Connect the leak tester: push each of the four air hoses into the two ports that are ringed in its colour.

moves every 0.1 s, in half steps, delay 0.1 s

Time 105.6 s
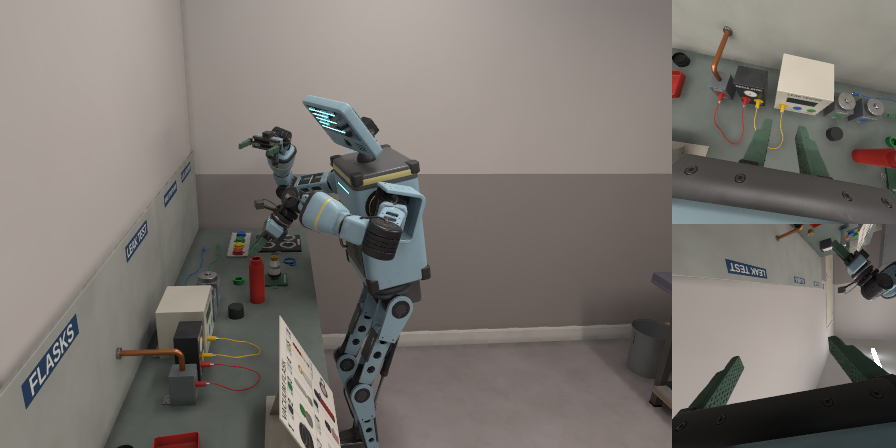C519 R425596733463508407593511464110e449658825 L437655624436577496493500600031e533627581

L501498502
hold
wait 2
R503498498499498498500
R509496492496494498500
R513494484494490495500e497500495
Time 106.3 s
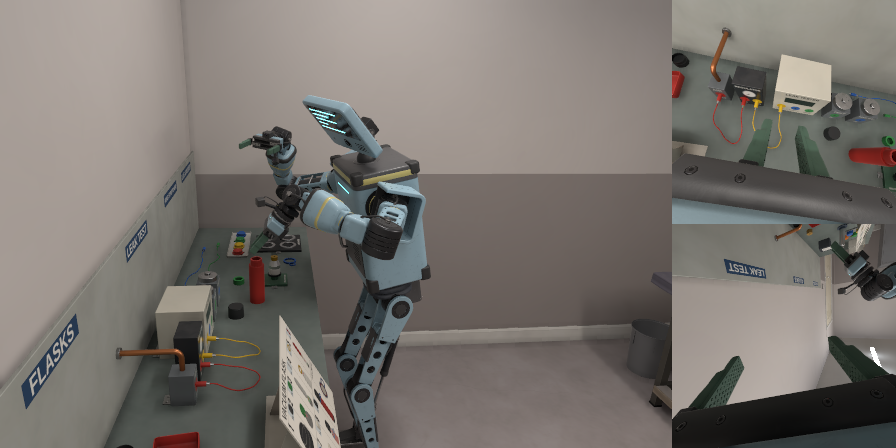C519 R426596733464507407593510465110e448658825 L438654624436577496493500600031e533626581

R519492478492484491500e495498496
R526488475489480488500e494498495
R531486471484478484500e493500490
R536480471482474481500e495500489
R539476469481470479500e493500486
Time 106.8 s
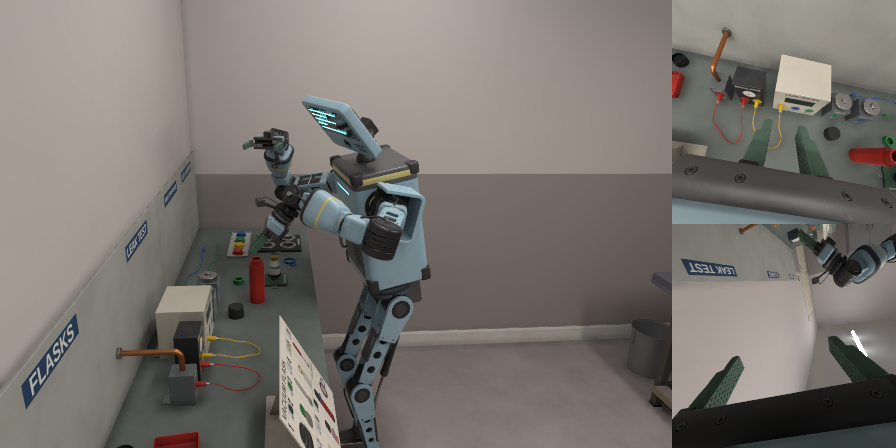C519 R432593726481500402598496481110e447658823 L438654624436577496493500600031e533627581

R542468469478468474500e492498484
R539466471476468468500e492500481
R536460475474466465500e492498481
R533454478473464460500e491498480
R523452480471464454500e490498478
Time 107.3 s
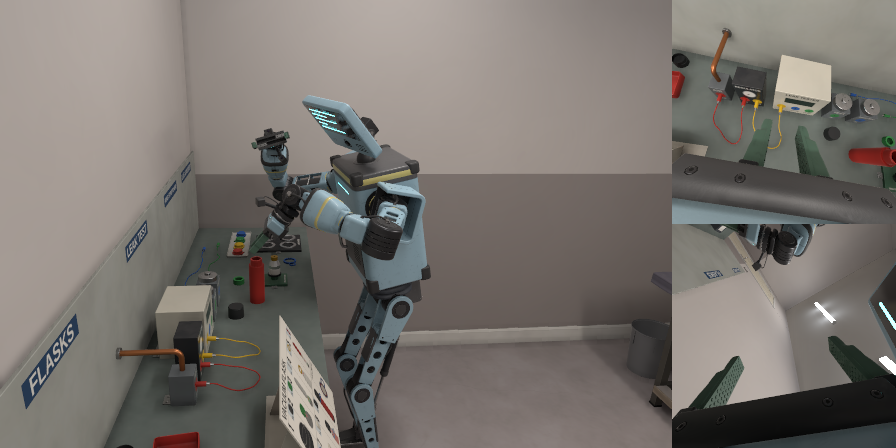C519 R443584719509479403593468515110e445657818 L438654624436577496493500600031e533626581

R513448484471466447500e489498476
R497448485472466441500e490498475
R481448486473468439500e489496473
R465454485475472435500e489496473
R447468478477474426500e490498471
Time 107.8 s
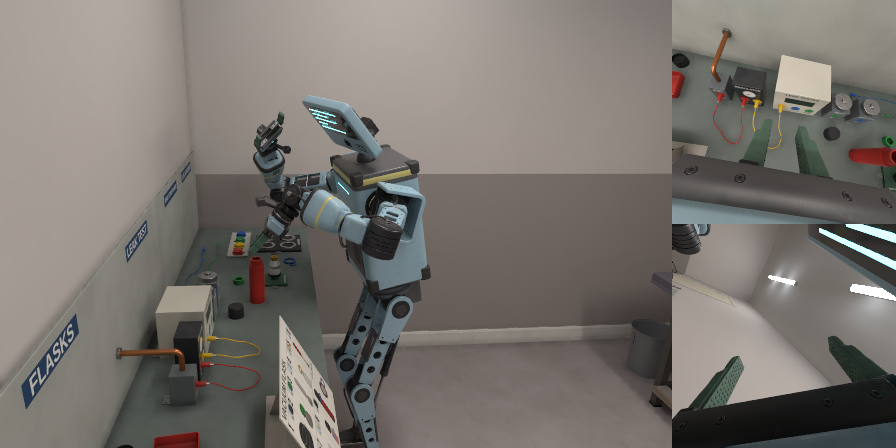C519 R443569715518447417556436553110e442656812 L438654624436577496493500600031e533626581

R430476472479478423500e490494471
R416492465484480419500
R405516456490484417500e491492472
R402536448494488417500e493492471
R399560440499492413500e493490471
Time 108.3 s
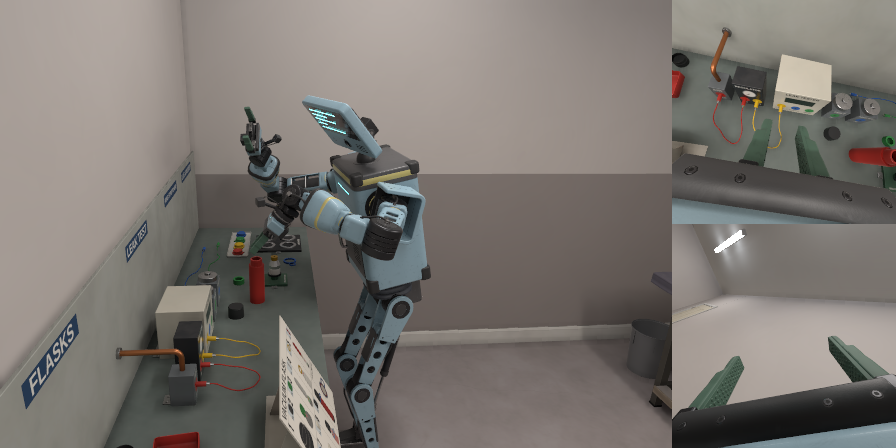C519 R421568705486433427489428569110e439655804 L438654624436577496493500600031e533627581

R403584435504496413500e493490471
R413608433510500416500e493490471
R426626434516502417500
R441642438521506418500
R460652448526508422500
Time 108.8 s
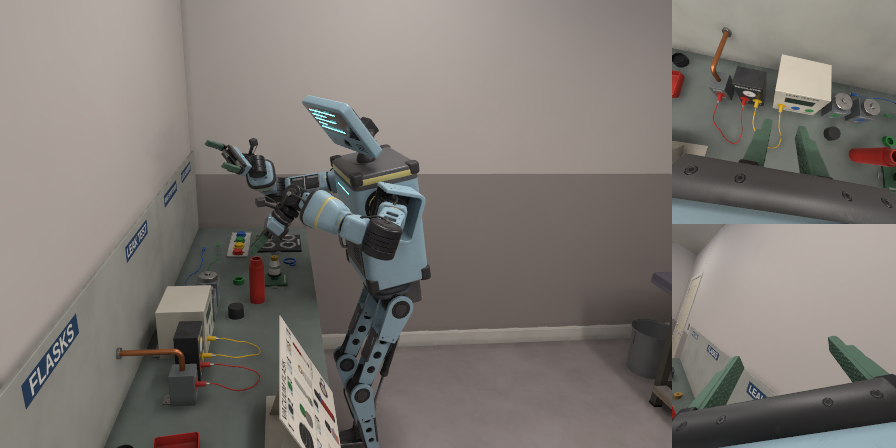C519 R397595687444469423438454564110e437652795 L438654624436577496493500600031e533626581

R478660457530508427500e495488475
R491660470532510430500e496488476
R503652486535512435500e496488476
R506630508537512444500
R505608528538512450500
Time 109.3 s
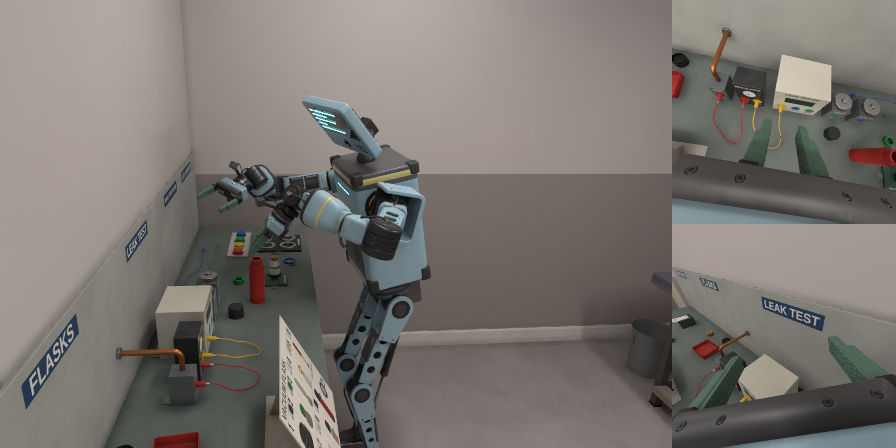C519 R393637679437532430423483562110e436650788 L438654624436577496493500600031e533626581

R505582543537512458500e499490491
R508564548535508462500e500496493
R514554546531504464500e499496496
R519544545529502468500e499494496
R523534540526498470500e499496496
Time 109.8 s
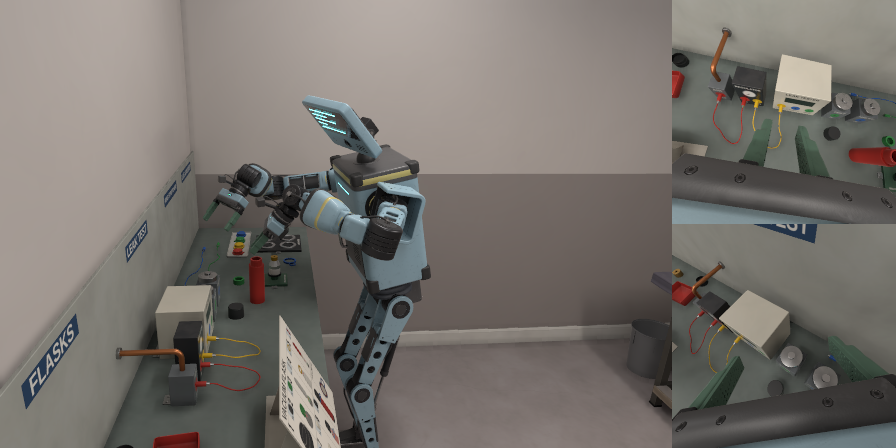C519 R395657690452573451423492563110e436648786 L438654624436577496493500600031e533627581

R525530536523496473500
R524524532520496477500
R521514527516496482500
R519510524513496484500
R515508519511498488500
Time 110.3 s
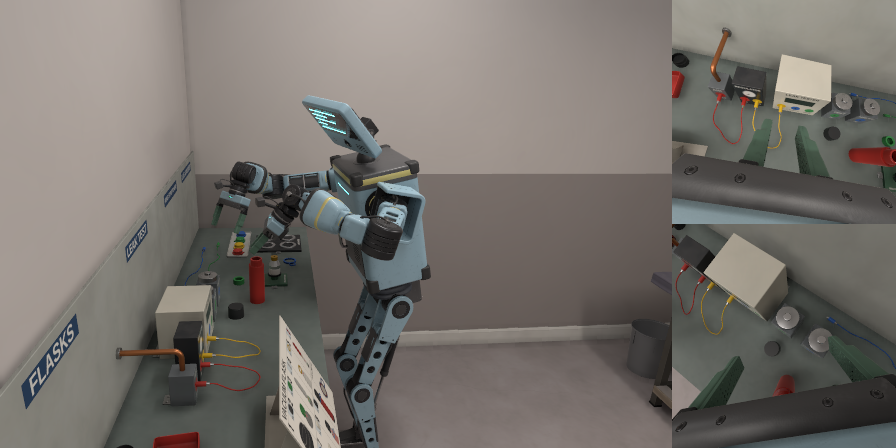C519 R402663699472589465420498560110e435647786 L438654624436577496493500600031e533626581

R512506514508498490500
R507504507505498494500
R502502503
hold
hold
R505506504500502500478
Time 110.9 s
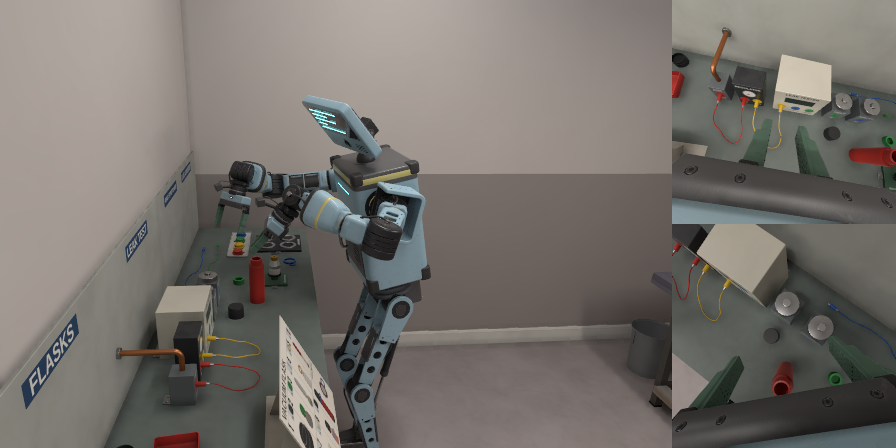C519 R404664702478593470419500558110e435646786 L438654624436577496493500600031e533627581

R513514508502504499500
R523530516503510498500
R532542522502516496500
R545558530504522495500
R555568535507524493500
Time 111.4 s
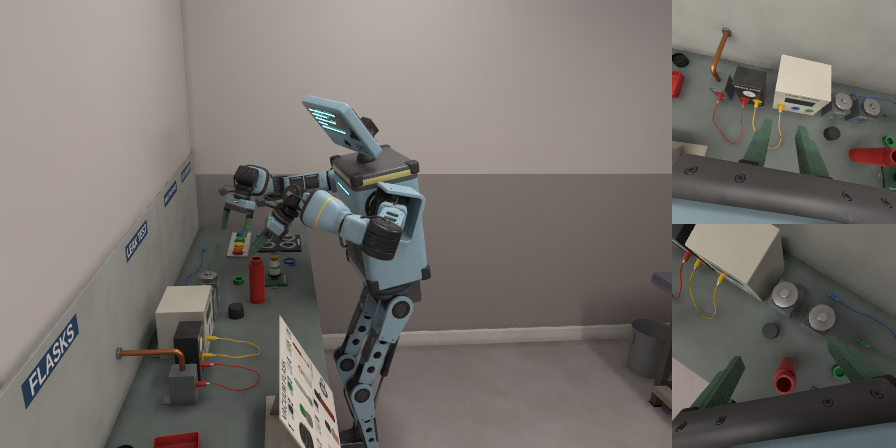C519 R409670705477593473423500564100e436650789 L438654624436577496493500600031e533627581

R556576537507524493500
R551574533505522494500
R541568528504518495500
R531554520502514496500
R518538512502508496500
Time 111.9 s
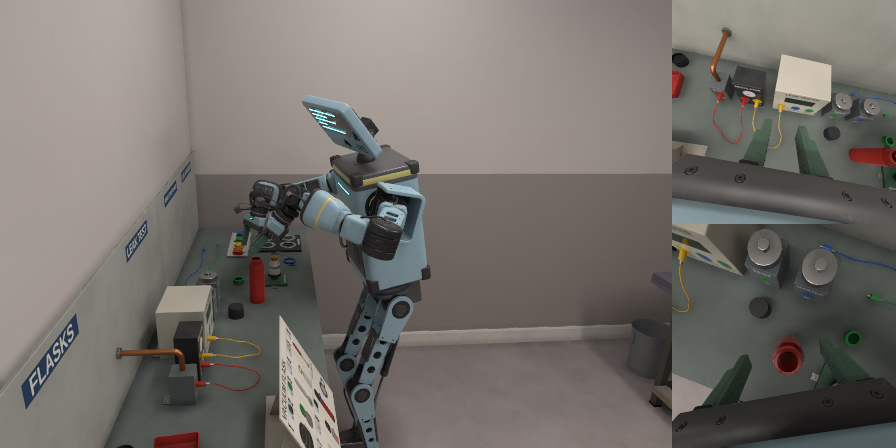C519 R422690714478596482438500579088e440662796 L438654624436577496493500600031e533627581

R508524504
R503512501
hold
hold
R500506500
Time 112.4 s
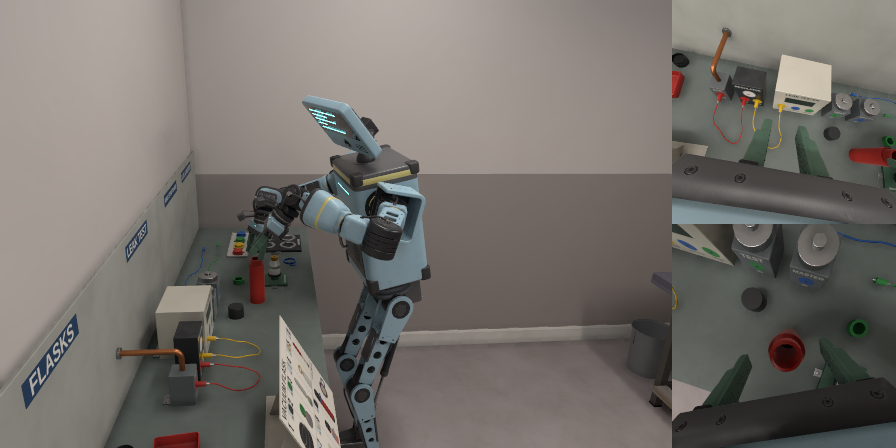C519 R425696715479596484441501581088e442666798 L438654624436577496493500600031e533626581

R500514500
R500530500501502502500
R500542500
R502550499
R501552497
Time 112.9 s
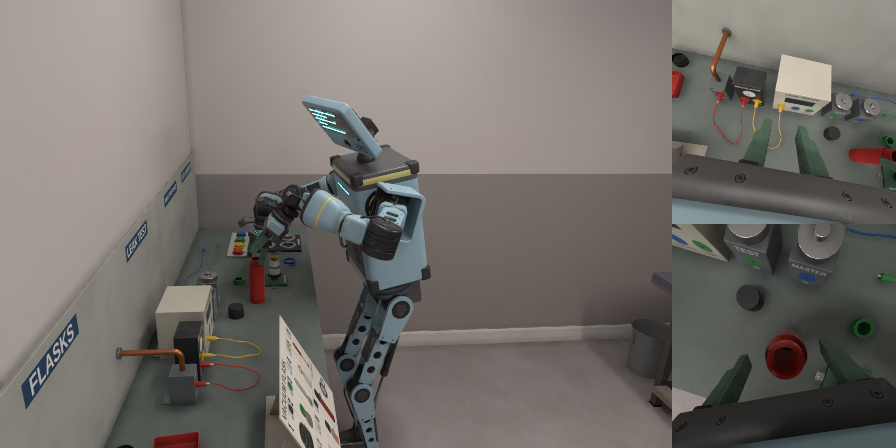C519 R425703715478596484442500581088e443668798 L438654624436577496493500600031e533627581

R502554499
R502546499500500500500
R500534500
R500520500
R500508500
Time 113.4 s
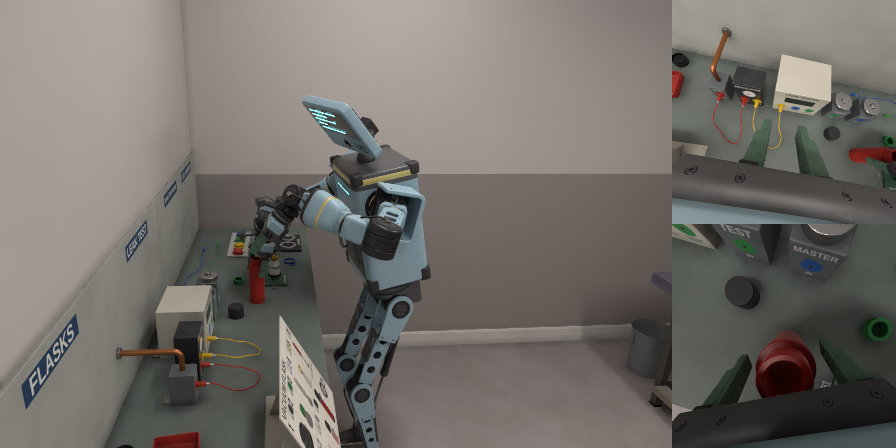C519 R425715715478596485442500581088e446674799 L438654624436577496493500600031e533627581

R500502500
hold
R500500500500500500467
hold
hold
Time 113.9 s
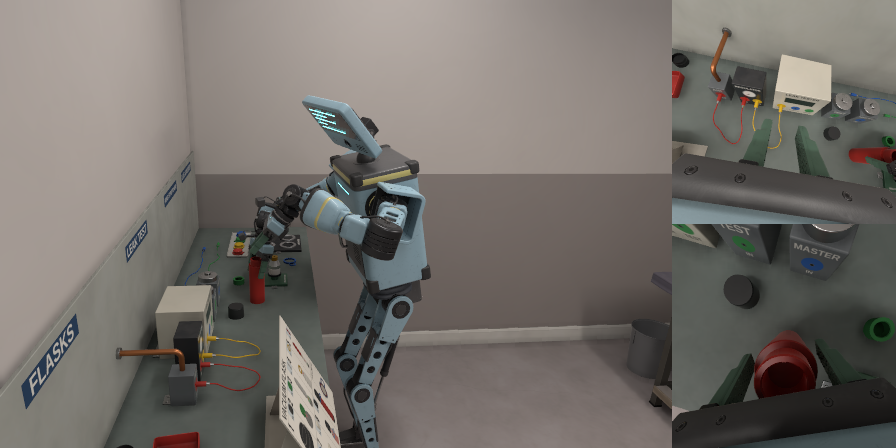C519 R425715715478596484442500581071e446675799 L438654624436577496493500600031e533626581

hold
hold
hold
R500500500500500500495
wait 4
R498492501
R497484502
R492476510
R489470522
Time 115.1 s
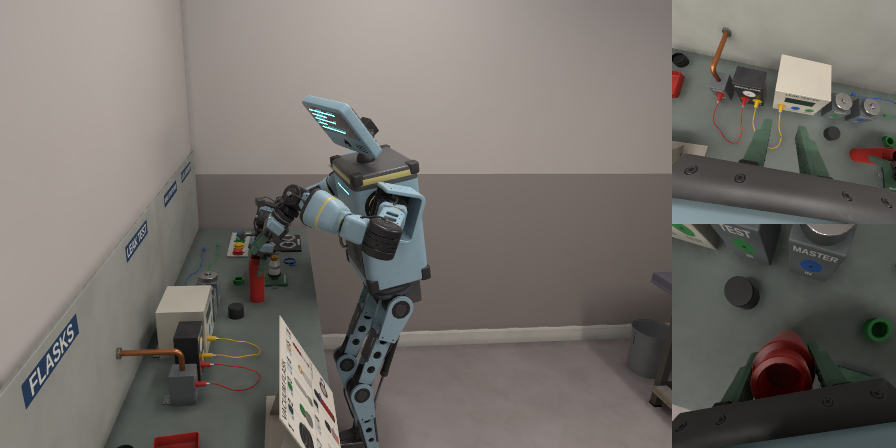C519 R425714715478596484442500581059e446674799 L438654624436577496493500600031e533627581

R482466541
R476464557
R471468575
R467472590
R466480600
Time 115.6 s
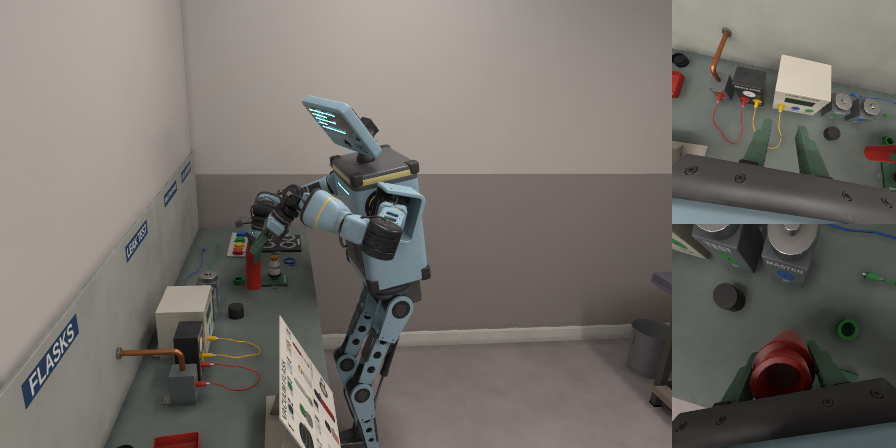C519 R419705728478596484442500581059e446669810 L438654624436577496493500600031e533626581

R468486602e530468586
R472492604
R471496607
R477506608502500499500
R479512608
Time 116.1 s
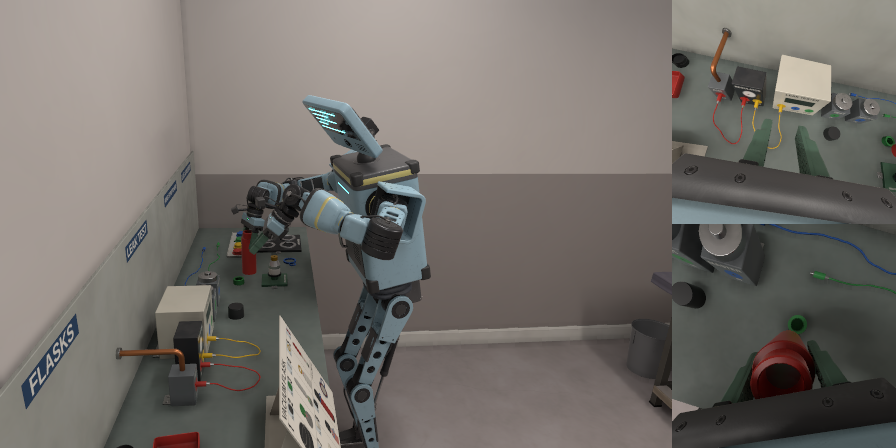C519 R411702755478596484442500581059e455661833 L438654624436577496493500600031e533626581

R483518603
R489524594
R495532581
R499536566
R501536548
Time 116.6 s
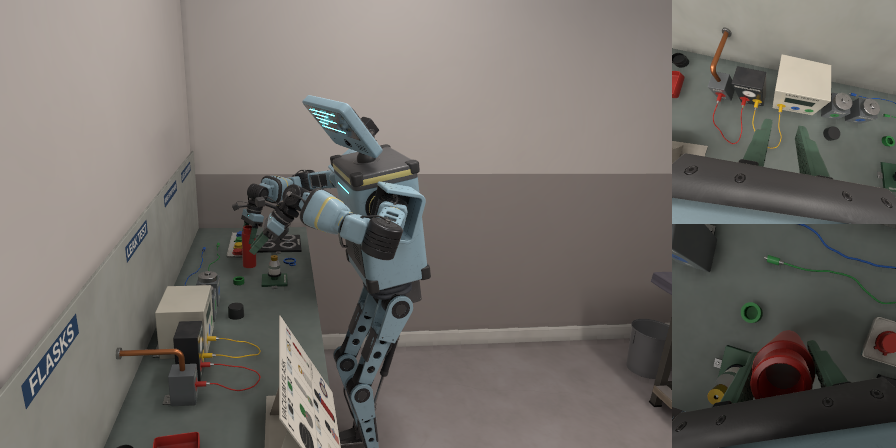C519 R407707782478596485442500581059e469656849 L438654624436577496493500600031e533626581

R504532531
R506526515
R504518507
R503510501
hold
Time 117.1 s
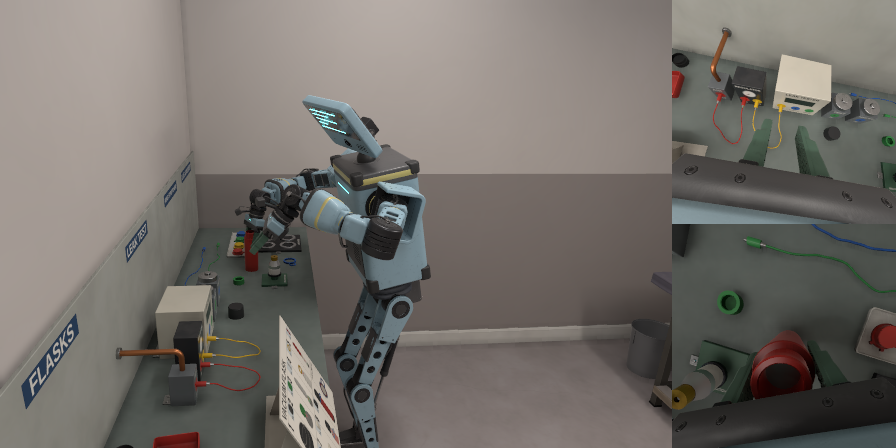C519 R408715790478596485442499581059e473655853 L438654624436577496493500600031e533626581

hold
R500502500499500498528
hold
R499502498500500500500
hold
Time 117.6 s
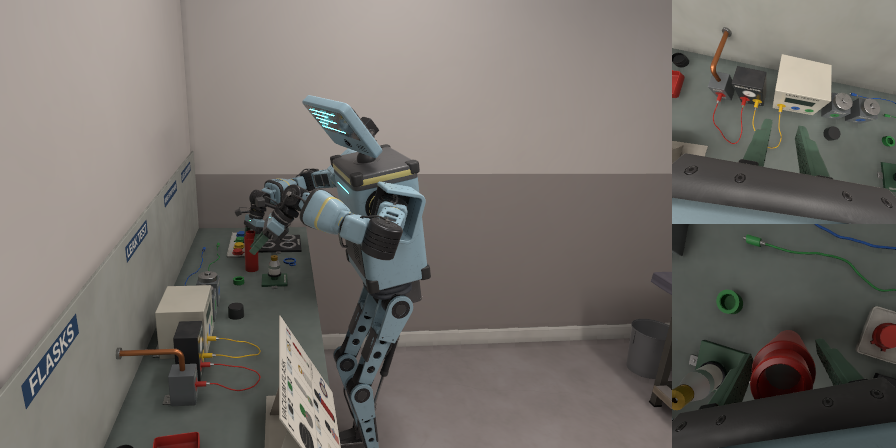C519 R408716790478596484442500581086e474655853 L438654624436577496493500600031e533626581

hold
hold
hold
hold
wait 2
R500490500
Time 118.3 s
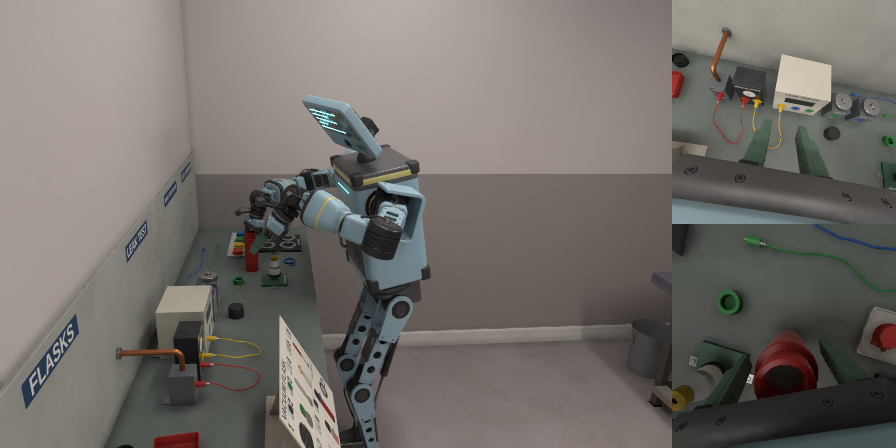C519 R408716790478596485442500581087e473655853 L438654624436577496493500600031e533626581

R500478500
R500458500
R498440501500500500460
R494428502500504500460
R487426506500508500460
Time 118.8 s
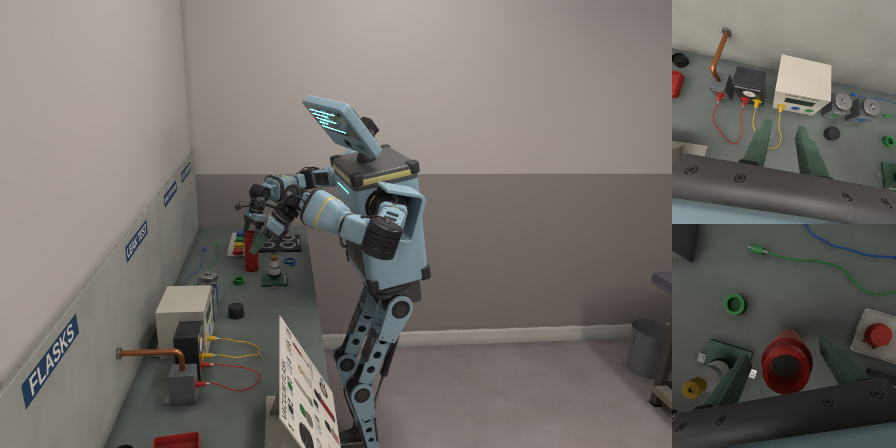C519 R408707790478596485442500581085e473653854 L438654624436577496493500600031e533626581

R476436511500516500470e489482498
R467452515498522501500e483484492
R456470520499528503500
R449484525499534503500
R443490527498538504500
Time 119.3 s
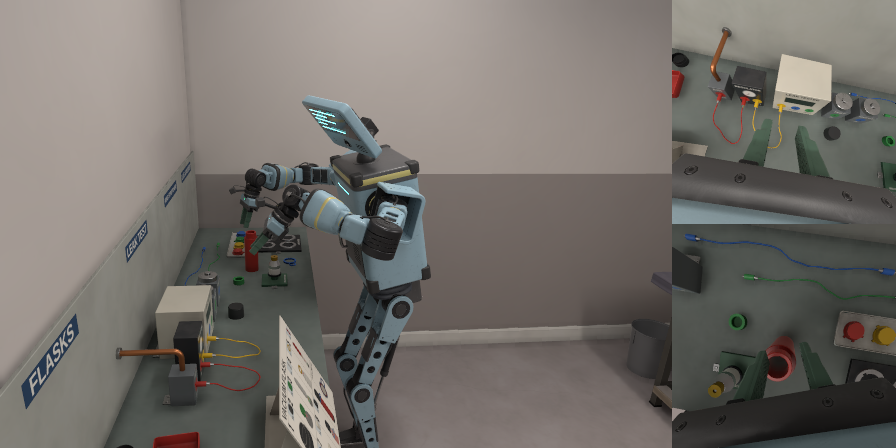C519 R401692793475596488456500590040e470649852 L438654624436577496493500600031e533627581

R444494528499538503500
R447494529501538504500
R451494528501538504500
R463498530501538504500
R473502531501538504500
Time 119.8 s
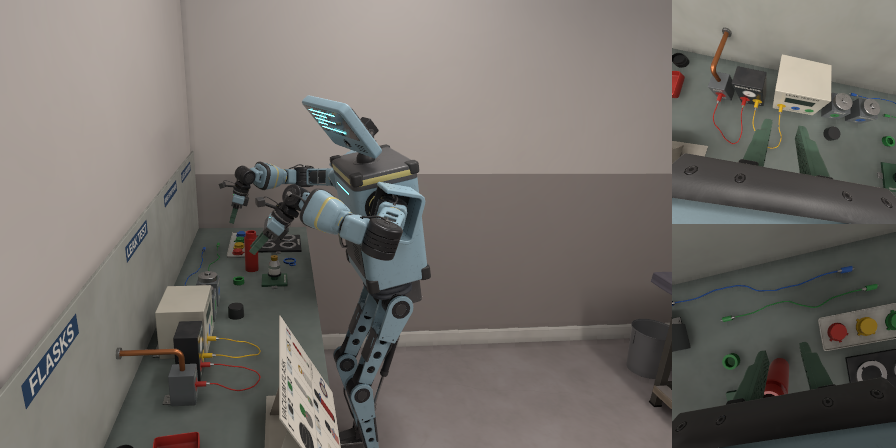C519 R386690801469595497491500600040e464651847 L438654624436577496493500600031e533627581

R488508532501538504500
R502512535501538504500
R511516538502538503500
R519518538502538503500
R520518537502536503500
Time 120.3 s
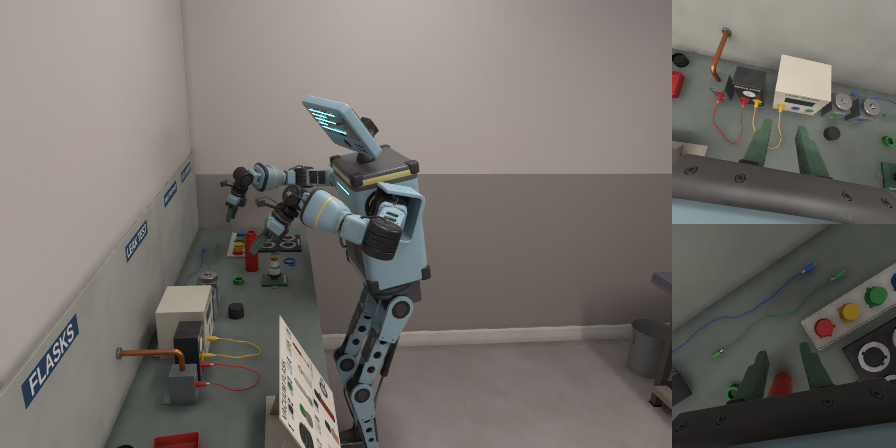C519 R384692810467594509527500596040e465651848 L438654624436577496493500600031e533627581

R520518537502536503500
R520520537502538503500
R522520536502538503500
R523518538502538503500
R523518538502538503500
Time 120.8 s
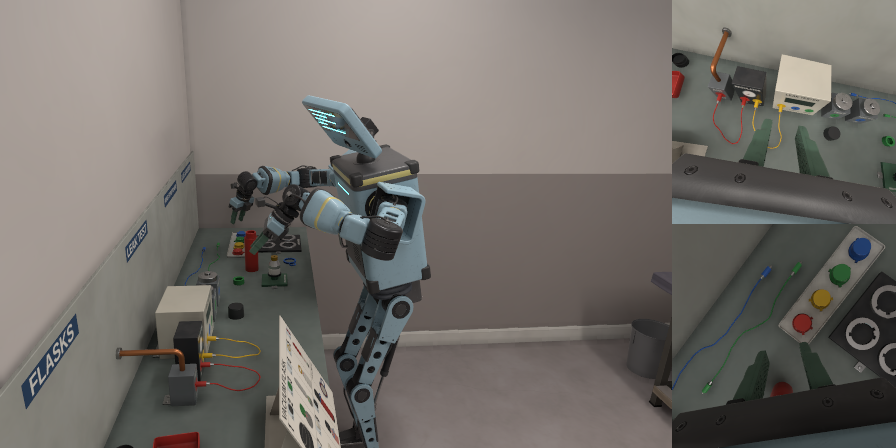C519 R389698820470593522559500581040e469652851 L438654624436577496493500600031e533627581

R522520536502538503500
R522520536504538502500e506494505
R523518538503538501500e506494505
R522518536501536502500
R522520536504536502500
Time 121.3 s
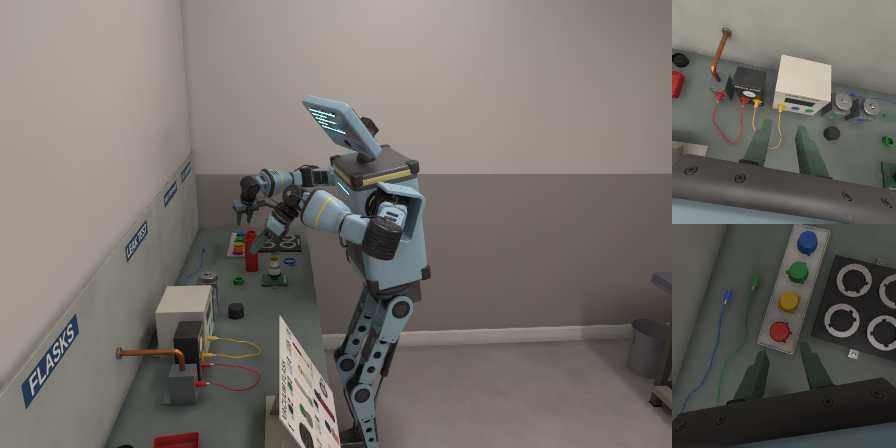C519 R395703830478592533584500555040e472651853 L438654624436577496493500600031e533626581

R521516534504536502500
R519514528503530501500
R516512523503524501500
R511510517503516501500
R507506510500510500500
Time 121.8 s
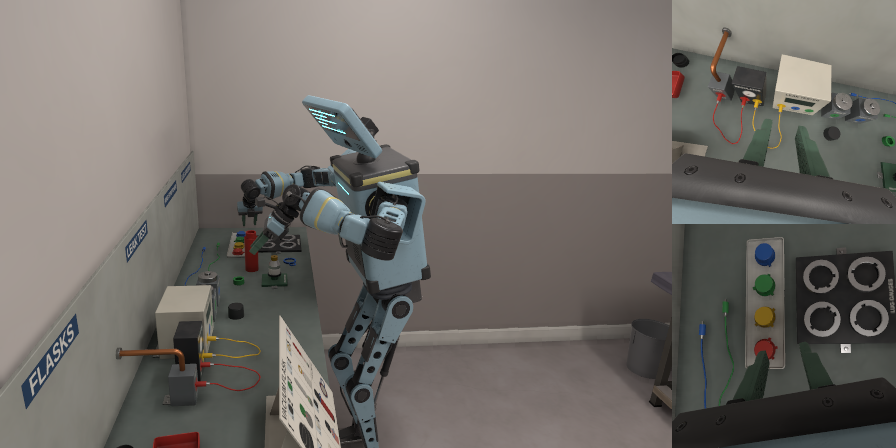C519 R401707838488591541596500527040e474652854 L438654624436577496493500600031e533626581

hold
hold
hold
B505500504
B517501517
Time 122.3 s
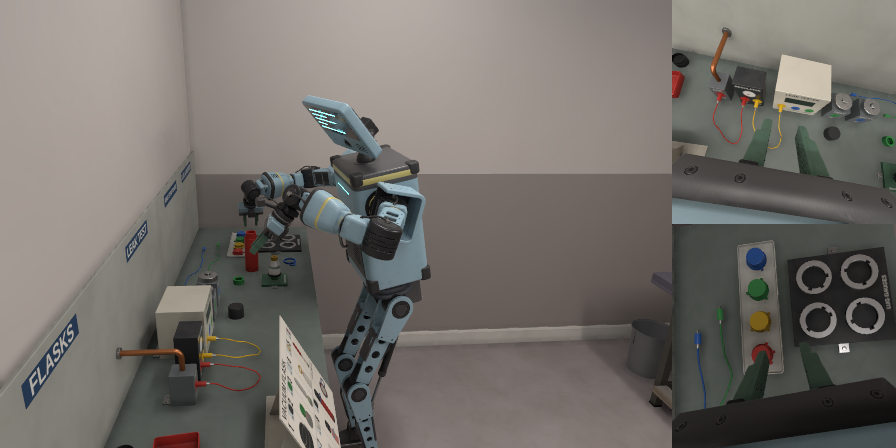C519 R401708840490591541597500523040e474652854 L438654624436577496493500600031e533626581

B532502533
B543502543
B544502544
B535502535
B518501519
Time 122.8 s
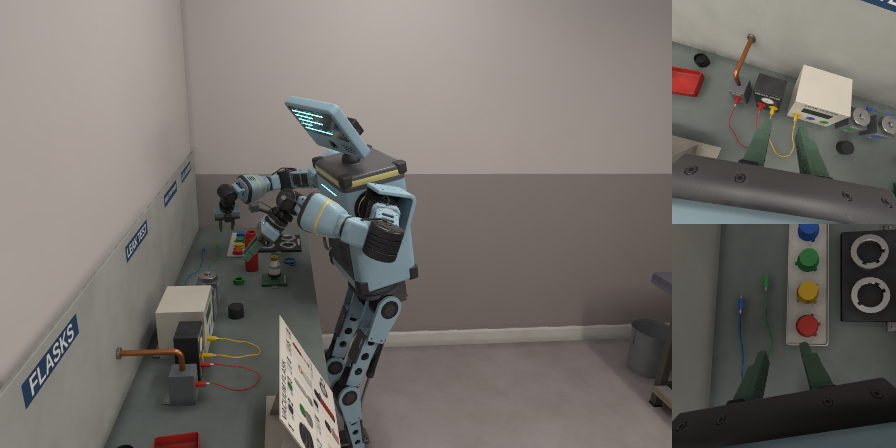C519 R372708817486591540594500535040e443652841 L433654608437577489482500598031e534626577

hold
L512494507498500501500
hold
hold
hold
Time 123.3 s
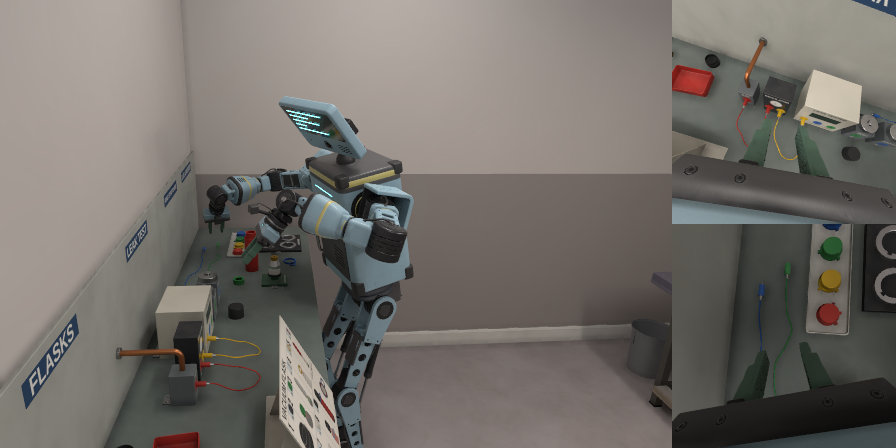C519 R366708811484591539593500538040e435652836 L435653604437577486479500598031e535626575

hold
hold
hold
hold
R497504507
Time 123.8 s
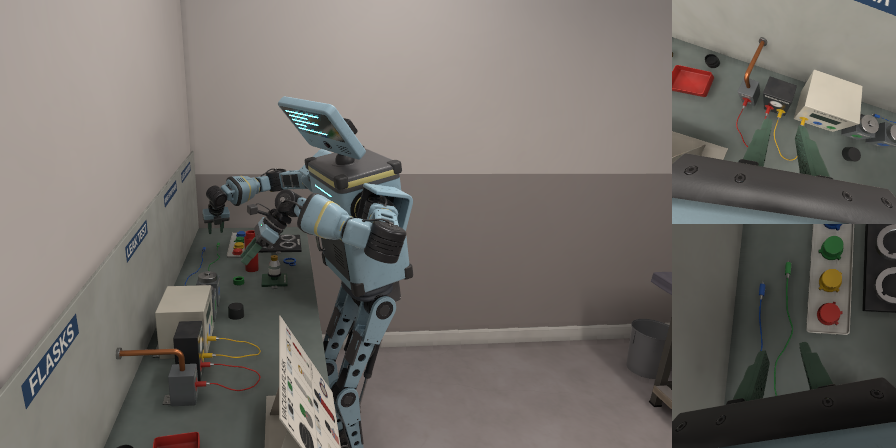C519 R366708811484591539593500538040e435652836 L434654604437577486479500598031e535626575

R497506517500502500500
R495512532
R492520549500504500500
R489528566500506500500
R486532579500506500500
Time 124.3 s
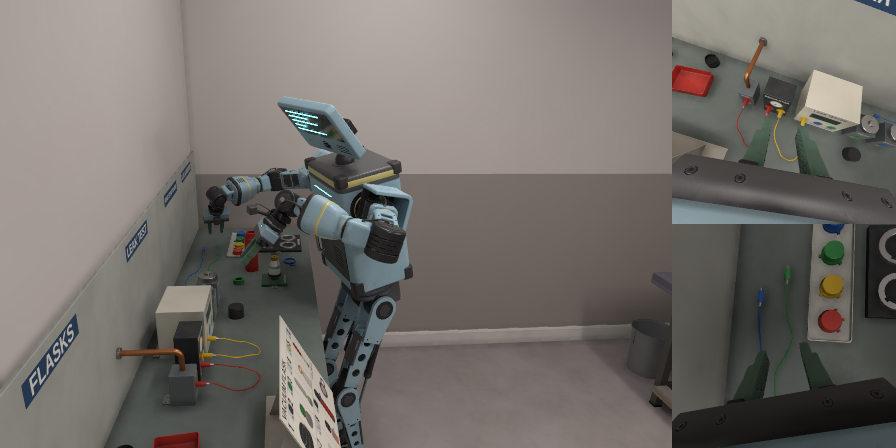C519 R364711817485591539593500536040e437652838 L434654604437577486478500598031e535626575

R485536588500506500500
R484538593500508500500
R484538593500508500500
R484536591500506500500
R486540582501506502500
